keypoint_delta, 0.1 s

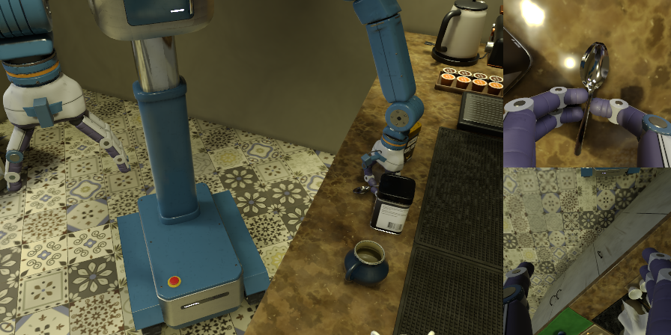R -262 383 466, 0 100 0, 94 0 34, 126, tips 0 -75 146, 12 74 147, -12 74 147. L 320 745 822, -12 99 -2, -42 -3 91, 3, tips 0 11 130, 12 -7 131, -12 -11 130. Camera 1547, 0 63 78, 100 0 0

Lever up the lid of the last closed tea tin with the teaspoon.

R500500500500501501500501501 L500496499502501496498500505t500499499i500502499m500502500
